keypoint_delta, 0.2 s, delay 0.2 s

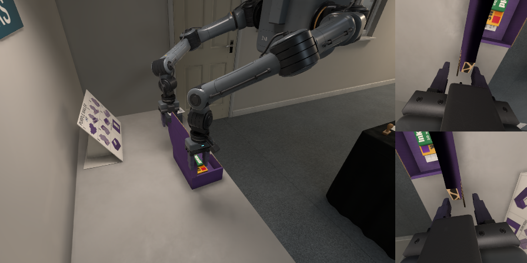R -138 565 942, -2 100 -1, -90 -3 -43, 50. L 11 564 625, -2 100 -2, 91 3 42, 50. Base. Camera 760, 1 55 84, 100 -2 0

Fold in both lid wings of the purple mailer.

R505501487455499478545502521 L493501513464500483537501516 B500500500
